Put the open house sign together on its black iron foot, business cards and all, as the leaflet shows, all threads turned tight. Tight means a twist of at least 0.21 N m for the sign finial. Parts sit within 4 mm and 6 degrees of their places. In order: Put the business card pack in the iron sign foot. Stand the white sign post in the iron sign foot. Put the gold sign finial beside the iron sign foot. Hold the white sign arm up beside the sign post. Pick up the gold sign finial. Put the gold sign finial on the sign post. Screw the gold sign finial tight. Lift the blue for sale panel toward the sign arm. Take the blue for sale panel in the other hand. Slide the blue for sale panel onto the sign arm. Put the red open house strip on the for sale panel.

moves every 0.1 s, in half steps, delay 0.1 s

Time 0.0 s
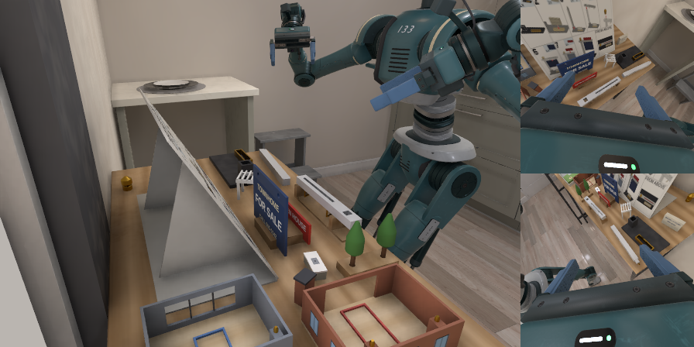C523 R524526527496564423400504508110e545547616 L550529406425555537543497590110e643553400

hold
E490502
E468505
E445509
E436510
E449508
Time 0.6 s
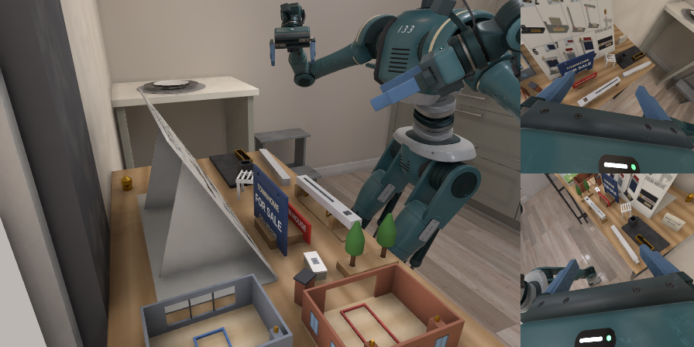C523 R524526527496564423400504508110e545547616 L550529406425555537543497590110e643553400

hold
hold
hold
hold
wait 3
R500494500e500494500 L500494500e500494500
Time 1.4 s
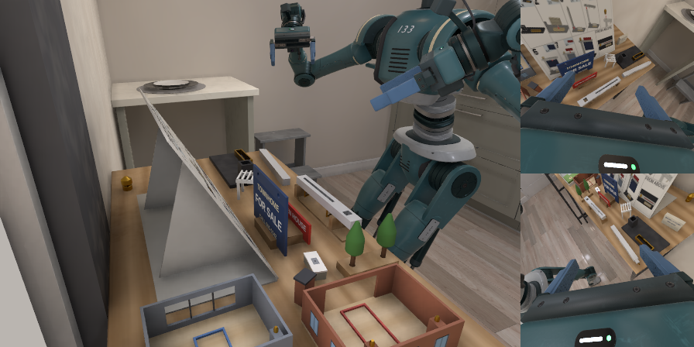C523 R524526527496564423400504508110e545547616 L550529406425555537543497590110e643553400

R500480500e500480500 L500480500e500480500
R500468500e500468500 L500468500e500468500
R500470500e502470500 L500470500e500468500
R500482500e502482500 L500482500e500482500
hold
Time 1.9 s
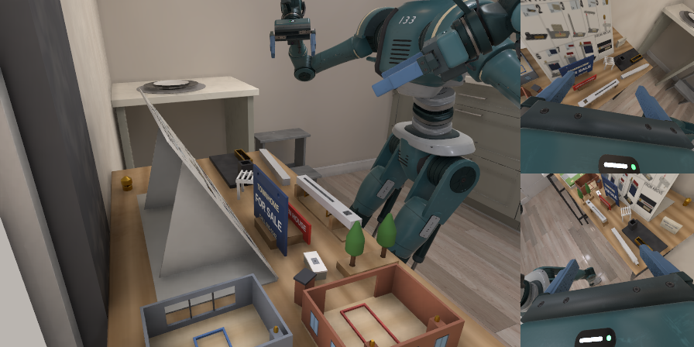C523 R524520527496564423400504508110e545541616 L550523406425555537543497590110e643547400

R500500500
L500500500
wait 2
B504502504
B513509513
B526517524
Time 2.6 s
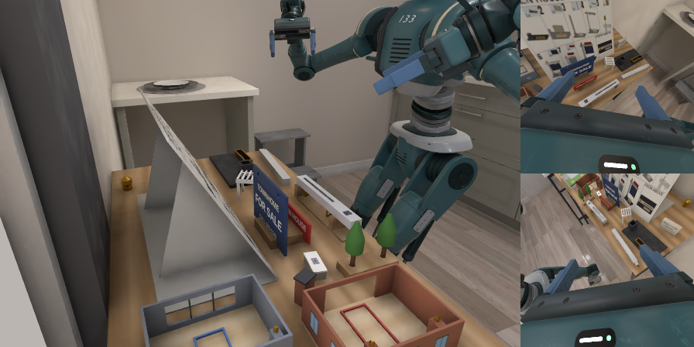C523 R523520525497563423400504507110e544541615 L550522405424555536542498591110e643546400

B536525534
B543530541
B545531544
B543529542
B537525535
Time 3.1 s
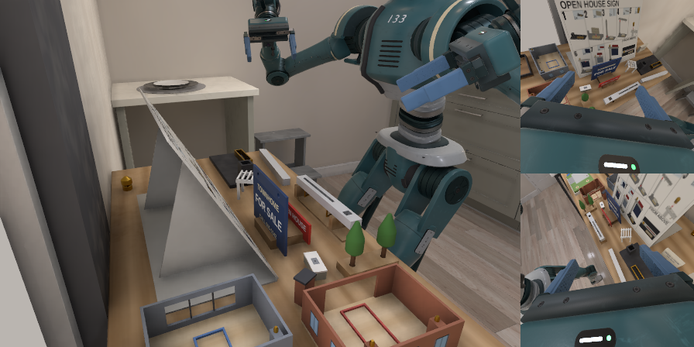C523 R505520491508564423400504493110e516541587 L549523376420555525528497596110e642546387

B527519526
B515510515
hold
hold
hold
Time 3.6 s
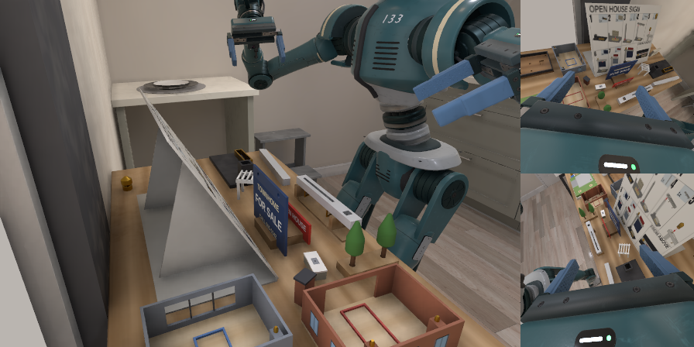C523 R498520475513564424401504486110e499541566 L550523363419555520522497598110e642546378

hold
hold
hold
hold
hold
R499502497502498501500
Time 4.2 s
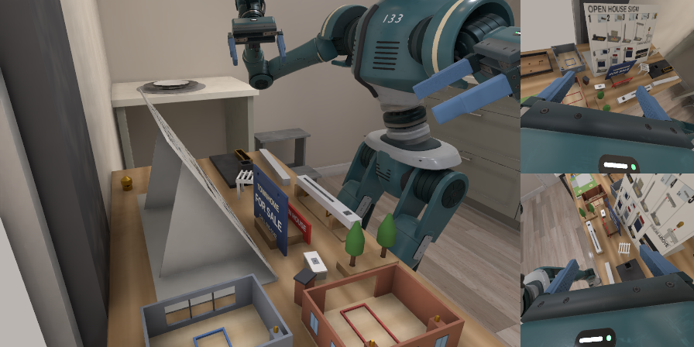C523 R498520475513564424401504486110e500541567 L551523363419555520522497598110e643546378

R495508491504494500500e495492498
R491514485504490500500e492486494
R489520482506486501500e491486491
R487526476511482500500e486478487
R481534474513482499500e483470484
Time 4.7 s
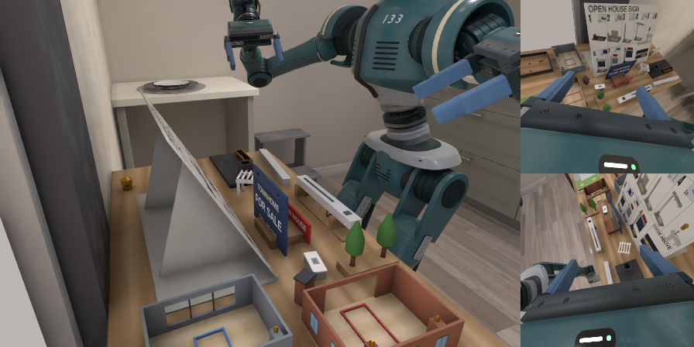C523 R496523472518567428402504479110e498538565 L550523363419555520522497598110e642546378

R474542475513480501500e483466484
R469546477513480501500e483462484
R463550481514482502500e484460482
R453554487516482503500e484454482
R444556497515484505500e485448484
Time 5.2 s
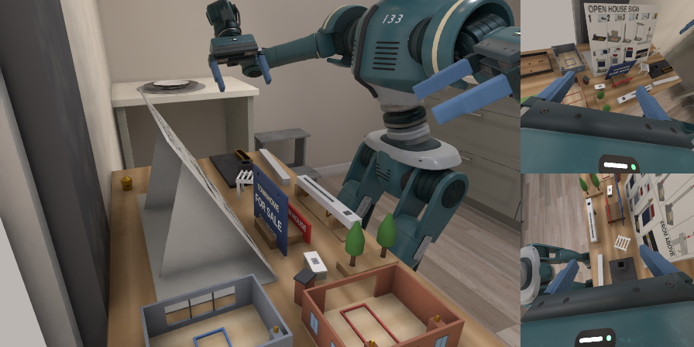C523 R489535466530576442408508462110e493529560 L550523363419555520522497598110e642546378

R436556506515488507500e489452486
R429552516516492509500e492454488
R424544527515494511500e492450488
R421536534512496512500e496450494
R417526542512498512500e497454492
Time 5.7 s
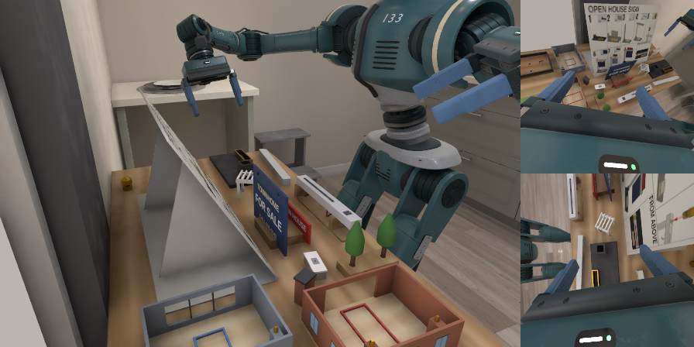C523 R470549468531585458412508453110e490515556 L550523363419555520522497598110e643546378

R422518546511500514500e499458493 Le500502500
R431510546509500513500e499464493
R439502543508500512500e502468496
R450500537506502511500e501474498
R463498527503502508500e502484501
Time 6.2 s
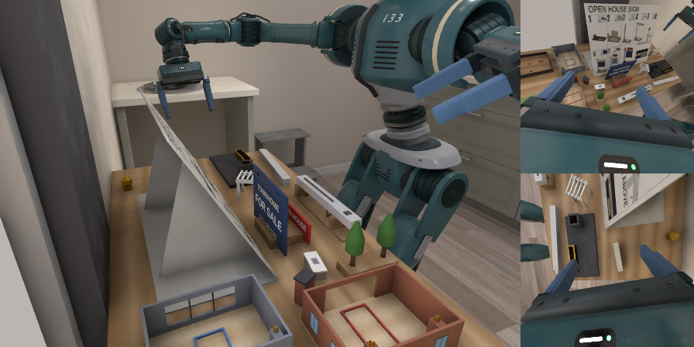C523 R450554481521592466412503452110e490504554 L550523363419555520522497598110e642546378

R479496517502500505500e500492500
R492498507e500496500
R497500501
hold
hold
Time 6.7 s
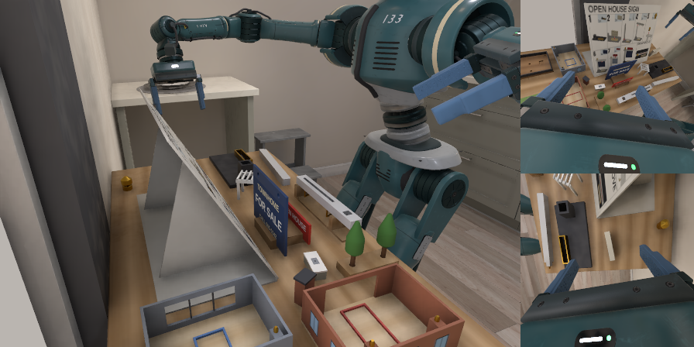C523 R444553485517593468412500453110e490502554 L550523363419555520522497598110e642547378

hold
hold
hold
R502500501
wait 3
R500514500500500500460
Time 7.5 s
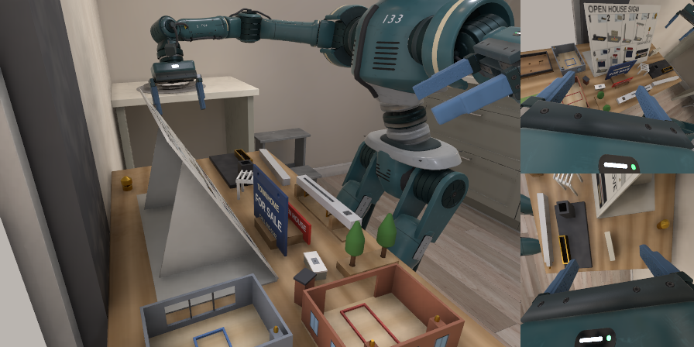C523 R445553485517593468412500453110e490502554 L550523363419555520522497598110e642547378

R500530500500500500460
R500550500500500500460
R500566500500500500460
R502568501500500500460
R502562501500500500460
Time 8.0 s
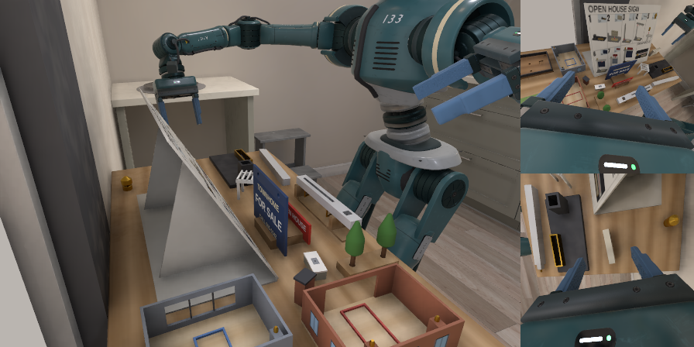C523 R445566485517593468412500453077e490507554 L550523363419555520522497598110e642547378

R500546500500500500460
R501530498500500500466
R502522496
R502520496
R502520495
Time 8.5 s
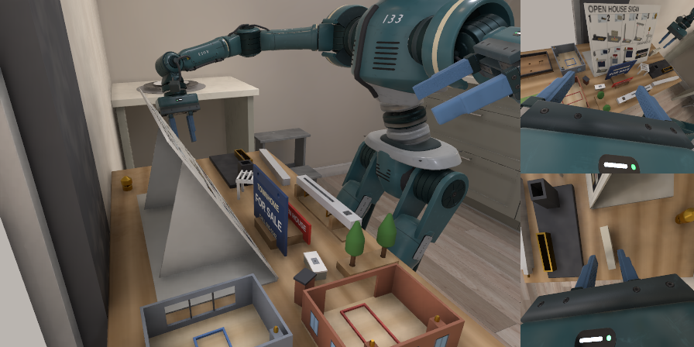C523 R445576484517593468412500453032e489512553 L550523363419555520522497598110e642547378

R503520493
R502516495
R502512496
hold
hold
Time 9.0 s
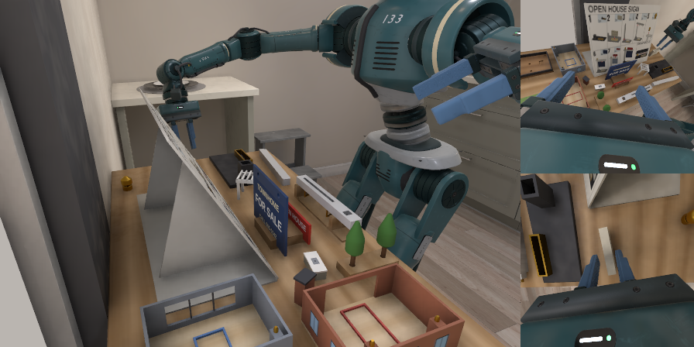C523 R446580483517593468412500453030e489515552 L550523363419555520522497598110e642547378

hold
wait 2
R501506498500502500500
R502514496
R502522495499502502500
R501528492
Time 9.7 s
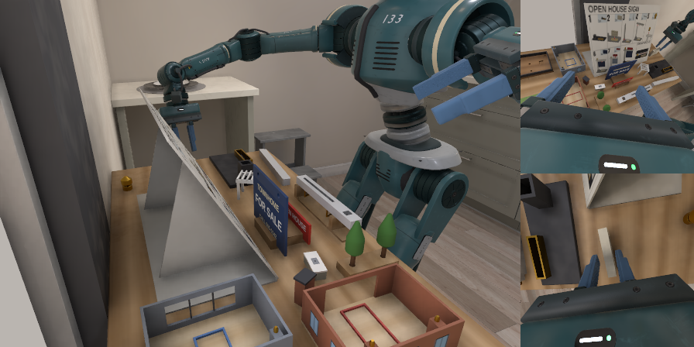C523 R446582483517593468411500454030e490516551 L550523363419555520522497598110e642547378

R504530491
R504526491
R502518495
R502512496
hold
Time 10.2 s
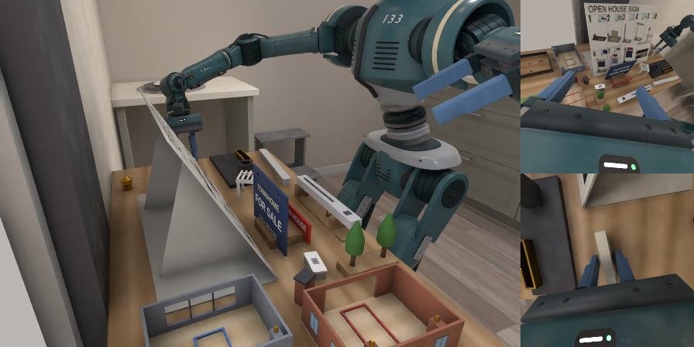C523 R447589481516593468411499454030e490519549 L550523363419555520522497598110e642547378

hold
R500498500500500500470
hold
hold
hold
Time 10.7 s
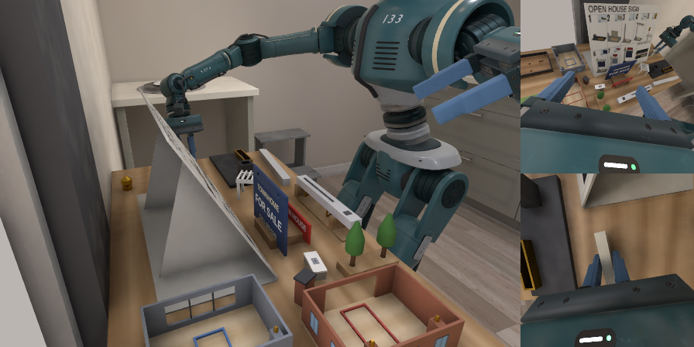C523 R447589480516593468411499454016e490519549 L550523363419555520522497598110e642547378

hold
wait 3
R502494501
R505486502500502500500
R519476506
R536470512500502500500e504470546
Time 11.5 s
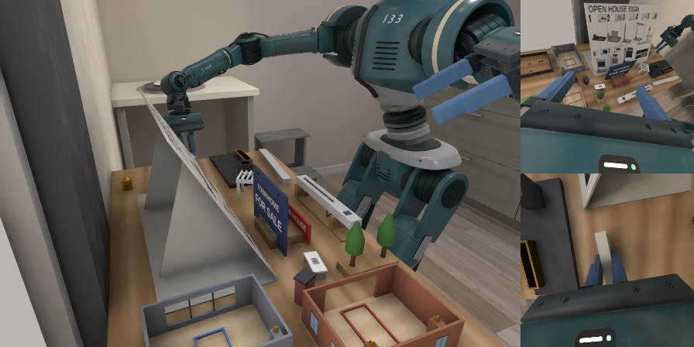C523 R448587481516593467411499455015e490518550 L550523363419555520522497598110e642547378

R556468521500504500500e506466560
R575468528501508498500e514466575
R587470531501508498500
R593472533501508498500
R591476532501506498500
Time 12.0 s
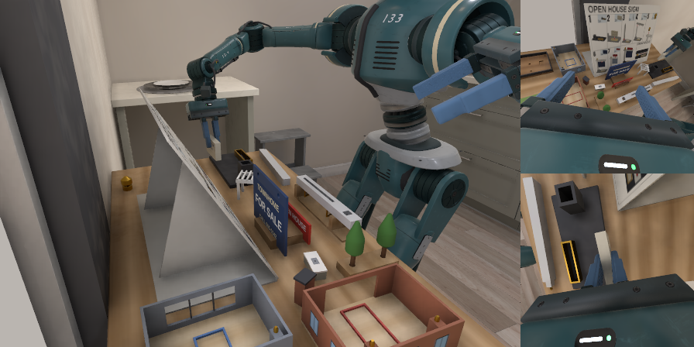C523 R467579487513593467408499460015e493510568 L550523363419555520522497598110e642546378

R582480528501506498500
R566492523501506498500
R548502515
R527510508501502498500
R511516505
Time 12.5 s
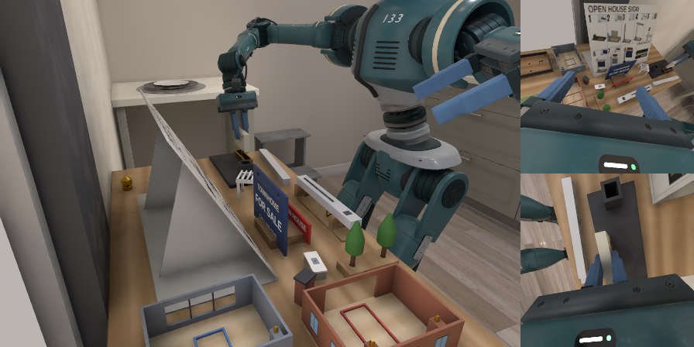C523 R485576493512593466407500464015e499507582 L551523363419555520522497598110e642546378

R504514502
R500510500
hold
hold
hold
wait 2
